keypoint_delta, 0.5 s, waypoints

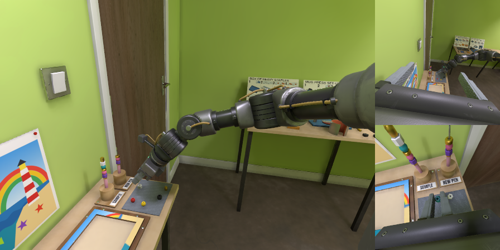R -170 451 596, -63 76 13, 20 0 98, 14. L -314 21 179, 21 24 95, 97 9 -24, 110. Camera 524, 1 37 93, 100 -2 0

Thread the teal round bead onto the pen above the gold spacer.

R454403547504501514498501486 L500500500499500501499500500
